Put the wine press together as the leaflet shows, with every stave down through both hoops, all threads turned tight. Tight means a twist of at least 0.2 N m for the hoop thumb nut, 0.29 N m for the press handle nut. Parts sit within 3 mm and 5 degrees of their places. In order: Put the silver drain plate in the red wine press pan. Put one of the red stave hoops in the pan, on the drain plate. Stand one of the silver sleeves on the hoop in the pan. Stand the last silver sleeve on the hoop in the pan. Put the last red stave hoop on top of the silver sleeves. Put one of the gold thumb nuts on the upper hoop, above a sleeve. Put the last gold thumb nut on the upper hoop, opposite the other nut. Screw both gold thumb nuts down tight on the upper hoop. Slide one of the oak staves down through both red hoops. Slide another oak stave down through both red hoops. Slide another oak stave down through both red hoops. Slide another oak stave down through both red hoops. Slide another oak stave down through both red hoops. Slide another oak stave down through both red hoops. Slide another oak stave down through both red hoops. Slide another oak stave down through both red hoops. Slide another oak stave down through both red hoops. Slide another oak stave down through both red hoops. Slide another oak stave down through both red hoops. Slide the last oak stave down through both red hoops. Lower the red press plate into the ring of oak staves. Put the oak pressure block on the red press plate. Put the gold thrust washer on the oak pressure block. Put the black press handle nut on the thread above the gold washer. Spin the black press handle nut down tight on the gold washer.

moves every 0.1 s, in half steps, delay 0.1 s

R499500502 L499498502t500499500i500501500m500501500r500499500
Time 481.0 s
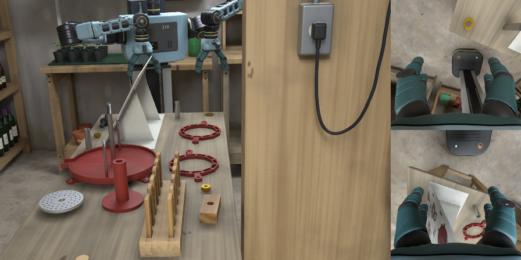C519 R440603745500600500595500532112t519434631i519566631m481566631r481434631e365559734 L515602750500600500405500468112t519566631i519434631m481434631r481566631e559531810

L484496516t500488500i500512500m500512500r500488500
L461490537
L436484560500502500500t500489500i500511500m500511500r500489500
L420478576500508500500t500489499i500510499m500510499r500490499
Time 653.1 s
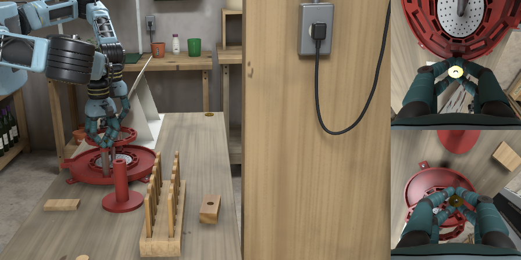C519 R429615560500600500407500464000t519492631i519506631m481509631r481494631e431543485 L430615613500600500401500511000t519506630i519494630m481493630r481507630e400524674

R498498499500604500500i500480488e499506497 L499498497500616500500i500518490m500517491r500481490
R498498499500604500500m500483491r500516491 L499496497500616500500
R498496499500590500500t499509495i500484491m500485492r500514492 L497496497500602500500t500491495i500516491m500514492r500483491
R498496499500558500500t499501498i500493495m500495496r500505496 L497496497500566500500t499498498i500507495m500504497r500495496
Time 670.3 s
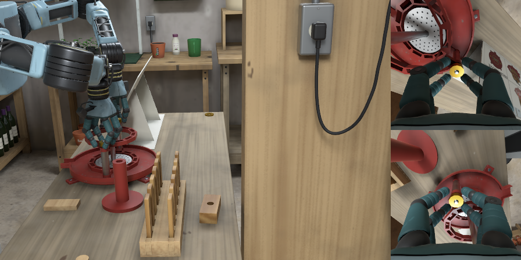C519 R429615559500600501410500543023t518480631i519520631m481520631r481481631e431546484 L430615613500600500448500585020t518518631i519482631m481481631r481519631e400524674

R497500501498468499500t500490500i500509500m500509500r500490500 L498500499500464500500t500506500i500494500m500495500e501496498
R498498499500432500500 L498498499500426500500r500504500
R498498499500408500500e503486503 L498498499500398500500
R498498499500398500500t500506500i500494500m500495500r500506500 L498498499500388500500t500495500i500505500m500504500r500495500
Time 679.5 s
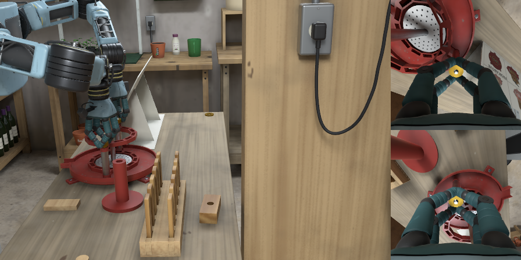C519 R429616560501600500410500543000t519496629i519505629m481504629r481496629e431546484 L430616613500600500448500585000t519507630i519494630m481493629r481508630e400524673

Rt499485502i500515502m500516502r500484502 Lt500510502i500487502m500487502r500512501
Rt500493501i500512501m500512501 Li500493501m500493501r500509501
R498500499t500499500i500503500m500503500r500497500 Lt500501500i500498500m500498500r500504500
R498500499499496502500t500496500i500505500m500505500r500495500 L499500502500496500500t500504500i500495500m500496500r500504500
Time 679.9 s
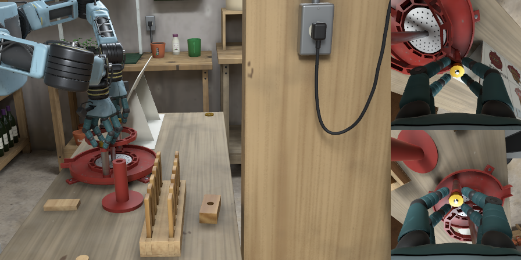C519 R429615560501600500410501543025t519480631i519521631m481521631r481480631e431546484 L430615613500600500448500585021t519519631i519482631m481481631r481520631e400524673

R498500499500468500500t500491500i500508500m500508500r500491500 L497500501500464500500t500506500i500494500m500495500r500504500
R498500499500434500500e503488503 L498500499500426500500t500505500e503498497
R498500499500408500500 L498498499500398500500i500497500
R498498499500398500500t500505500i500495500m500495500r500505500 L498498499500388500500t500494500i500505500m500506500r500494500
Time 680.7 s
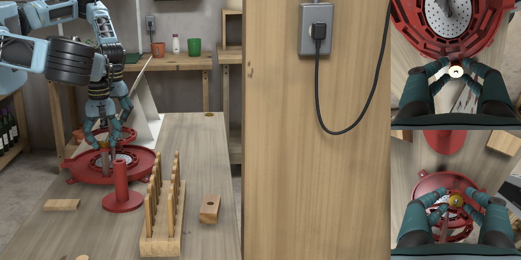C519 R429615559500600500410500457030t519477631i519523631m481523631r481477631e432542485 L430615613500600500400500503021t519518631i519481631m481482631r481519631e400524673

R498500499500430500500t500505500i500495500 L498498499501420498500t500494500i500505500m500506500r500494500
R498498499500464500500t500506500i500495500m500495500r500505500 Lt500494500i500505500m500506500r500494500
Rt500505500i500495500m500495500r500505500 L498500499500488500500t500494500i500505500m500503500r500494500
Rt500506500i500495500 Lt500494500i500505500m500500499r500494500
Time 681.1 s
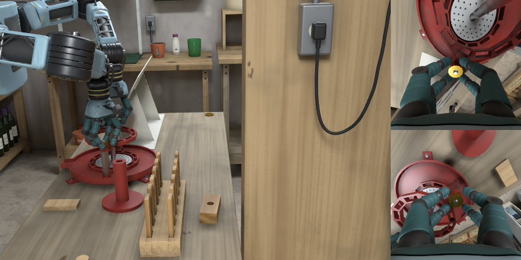C519 R429615559500600500433500425018t519484631i519518631m481518631r481482631e432541485 L430615613500600500408500460009t519511631i519486631m481487632r481512632e400524674

Rt500506500i500495500m500495500r500505500 Lt500494500i500505500r500499499
Rt500506500i500495500m500495500r500505500 Li500505500r500500499
Rt500506500i500495500 L498498499i500505500
Rt500506500i500495500m500495500r500505500 Lt500497499i500503499m500504499r500495499
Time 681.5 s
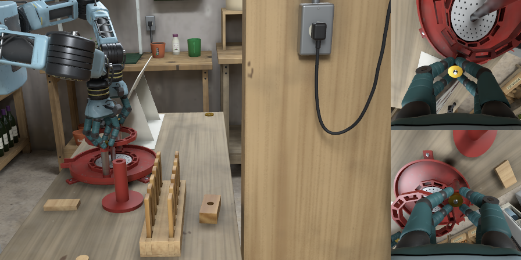C519 R429615559500600500434500425005t519491631i519512631m481513631r481487631e432541485 L430615613500600500408500460000t519505632i519491632m481487631r481511631e400524674

R498500499500510500500i500495500m500495500r500505500 L498498499500512500500t500492496i500511495m500511496r500487495
R498500499500542500500t500500499i500495500m500499500 L498498499500548500500t500489494i500515492m500516494r500483493e501494498
R496500499500576500500t500499499i500495500m500501500r500505500 L498498499501584498500r500484492
R496500499500596500500t500503499i500498499m500498499r500502499 L499498497501608498500t500489494i500516491m500514493r500484491
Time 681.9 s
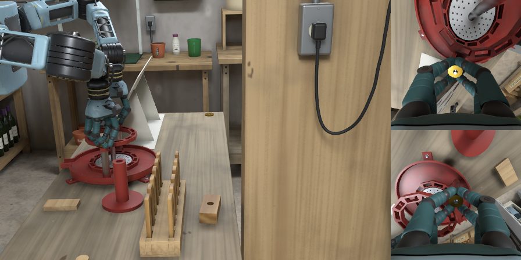C519 R429615560500600500424500436000t519493632i519508631m481511632r481491631e432541485 L430615613500600500403500475000t519504631i519492631m481492630r481506630e400524673

R498498499500602500500t500510497i500491496m500489496r500508496 L499498497500614500500t500488493i500519489m500514492r500484491
R498498499500604500500t500515494i500485491m500481491r500515492 L499498496500616500500t499487493i500520489m500514492r500484491e504500495
R498498499500604500500t500516492i500480488m500478489r500519489 L498496495500616500500m500512493
R498498499500604500500r500518490 L498496495500618500500
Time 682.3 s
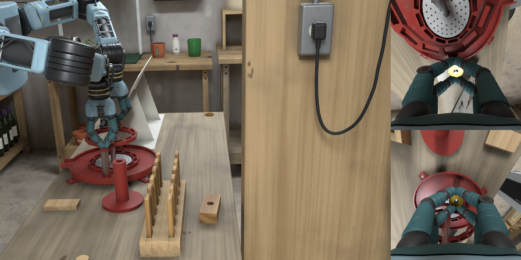C519 R429615560500600500400500493000t519498630i519505630m481506630r481495630e431544485 L430616614500600500410500543000t519503630i519493631m481496628r481503629e400524674

R498498499500594500500t499510494i500483490m500485492r500514492 L498498495500606500500t499488494i500519490m500511494r500485492e504500495
R498498499500562500500t499502497i500491494m500494496r500506496 L497498497500570500500t499496497i500511494m500504498r500494496
Rt499490501i500504500m500507501r500493501 Lt499508500i500497499m500493502r500507501
Rt499484502i500513501m500515502r500485502 Lt499514501i500490501m500486504r500514502
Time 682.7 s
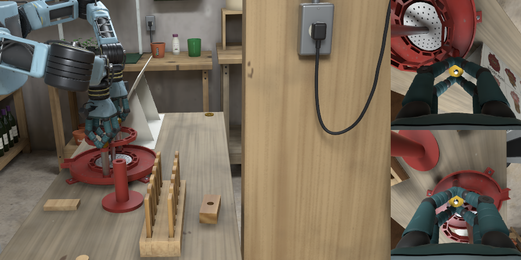C519 R429616560500600500409500542000t520498629i519505629m481503629r481497628e431546485 L430616614500600500446500584000t519504630i519493631m481496628r481504629e400524673

Rt499483503i500515502m500516503r500484503 Lt499514501i500489501m500485503r500516502
Rt499486502i500515502m500515503r500484503 Lt500512501i500489501m500486503r500515502
R496498499t499495500i500508501m500508501r500493501 Lt500505500i500495500m500494501r500511501
Rt500500499i500502500m500502500r500498500 L498498499t500501500m500499500r500502500
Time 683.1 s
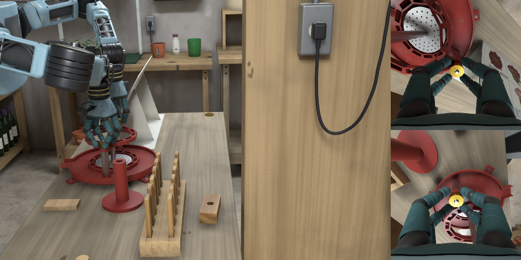C519 R429615559500600500410500543023t519480632i519519631m481519631r481481631e431546485 L430615613500600500448500585021t519519631i519482631m481481631r481519631e400524673

R498500499500490500500t500494500i500507500m500507500r500493500 L498498499500488500500t500504500i500494500m500495500r500504500
R498500499500458500500t500491500i500509500m500509500r500491500e503490503 L498498499500454500500
R498500499500424500500 L498500499500416500500i500495500
R498498499500404500500 L498500499500394500500e501498498
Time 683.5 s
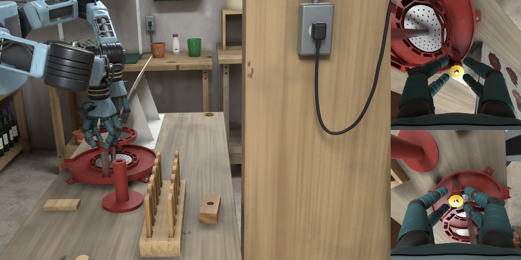C519 R429615559500600500404500529036t518474631i519526632m481526632r481475631e431545485 L430615613500600500435500576030t519523631i519477631m481477631r481523631e400524673

R497498501501398498500t500505500i500494500m500494500r500505500 L498500499500386500500t500495500i500505500m500506500r500495500
R498498499501396498500t500505500i500494500m500494500r500505500 L498498499500386500500i500505500m500506500
R498498499500396500500t500505500r500505500e503486503 L498498499500384500500t500495500i500505500
R498498499500396500500t500505500i500494500m500494500r500505500 L497498501501384498500t500495500i500505500m500506500r500495500
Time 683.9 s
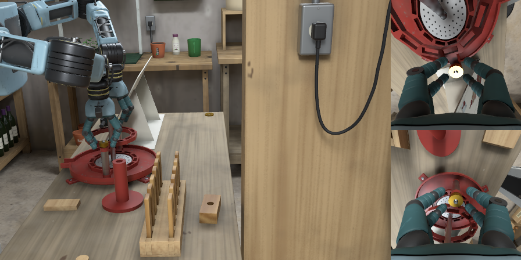C519 R429615559500600500406500467032t518476631i519524632m481524632r481476631e432543485 L430615613500600500401500516023t519519631i519480631m481480631r481520631e400524673

R498500499500408500500t500505500i500494500m500494500r500505500 L497500501501396498500t500495500i500505500m500506500r500495500e500496500
R498500499500440500500t500505500i500494500m500494500r500505500 L498500499500432500500t500495500i500505500m500506500r500495500
R498498499500472500500t500505500i500494500m500494500r500505500 L498500499t500495500i500505500m500506500r500495500
Rt500505500i500494500m500494500r500505500 Lt500495500i500505500m500506500r500495500
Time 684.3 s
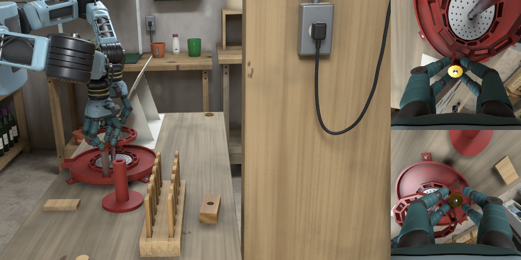C519 R429615559500600500432500426020t518481631i519518631m481518632r481481631e432541485 L430615613500600500408500461013t519514631i519485631m481486632r481515631e400524673

Rt500505500i500494500m500494500r500505500 Lt500495500i500505500m500501500r500495500
R498500499t500505500i500494500m500494500r500505500 Lt500495500i500505500m500500499r500495500
Rt500505500i500494500m500494500r500505500 Lt500495500i500505500r500499500
Rt500505500i500494500m500494500r500505500 Lt500495500i500505500
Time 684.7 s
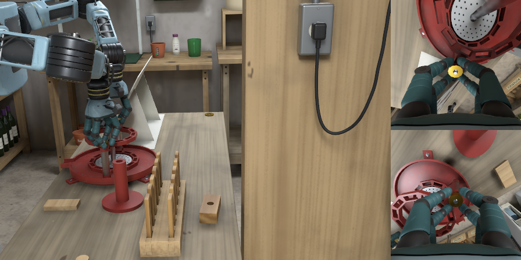C519 R429615559500600500434500425008t518487631i519511632m481511632r481486631e432541485 L430615613500600500408500460002t519508631i519490631m481487632r481511632e400524673

Rt500505500i500494500m500494500r500505500 Lt500499499i500502499m500503499r500497499
R500500500501522498500t500505500r500505500 L498498499500524500500t500496498i500506497m500509497r500491497
R500500500500556500500t500502500i500497499m500497499r500502500 L498498499500562500500t500493496i500512494m500514495r500486494
R498500499500586500500t500506497i500490495m500489494r500509496e500504500 L498498499500596500500t500492496i500512494m500514494r500486494e503500497
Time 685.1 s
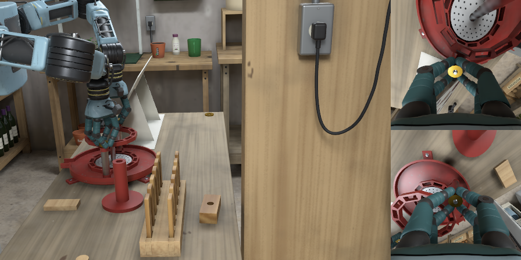C519 R429615559500600500428500430000t518492632i519507632m481508633r481491632e432542485 L430615613500600500405500468000t519506631i519493631m481489631r481509631e400524673

R498500499500600500500t500510494i500483490m500480489r500515492 L499498497500612500500t500492496i500513493m500514494r500486493
R498500499500604500500t500513492i500479487m500476486r500520489 L499498497501616498500t500491495i500515492m500514493r500485492
R498498499500604500500t500513493i500479488r500519489 L499498497500616500500t500490495i500517491m500516492r500483491e500496500
R498496499500604500500m500482490r500516491 L499498497500616500500t500489494i500519490m500517491r500481490
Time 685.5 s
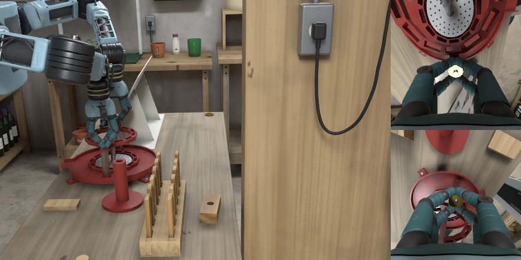C519 R429616560500600500401500483000t519494630i519505630m481502629r481496629e431544485 L430616613500600500406500534000t519505630i519493630m481493630r481507630e400524673

R499496497500604500500m500483490 L499498497500616500500t499488494
R499498497500582500500t500509496i500483491m500486492r500513493 L497496497500590500500t499491495i500516492m500513493r500485492
R498498499500548500500t500500499i500496496m500499497r500502498 L497496497500552500500t499501499i500504497m500502498r500497497
Rt499491501i500509500m500511501r500490502 Lt499511501i500492500m500491501r500508501
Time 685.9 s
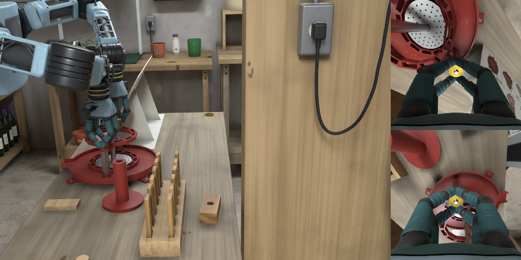C519 R429616560500600500408500540000t519494630i519505631m481502630r481496629e431546485 L430615613500600500444500583000t519504630i519493630m481494629r481506630e400524674

Rt499489501i500513500m500516501r500486502 Lt499513501i500489501m500488502r500512501
Rt499490501i500515501m500517502r500484502 Lt499513501i500489501m500486502r500512501
Ri500513501m500515501r500488501 Lt500510501m500491501r500511501
Ri500506501m500507501r500496501 Lt500503500m500497500r500505500
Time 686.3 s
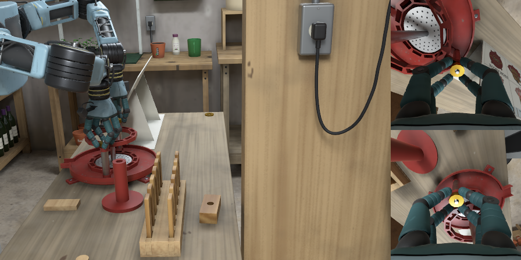C519 R429615559500600500410500543018t518483631i519517631m481517631r481483631e431546485 L430615613500600500448500585018t518518631i519484631m481483631r481517631e400524673

Rt500498500m500502500r500498500 Lt500501500i500497500m500498500
R498500499500476500500t500489500i500509500m500508500r500491500 L498500499500476500500t500503500i500494500m500495500r500504500e501494498
R499498497501442498500i500508500e502486501 L498500499500438500500t500504500
R498498499501414498500 L498500499500404500500
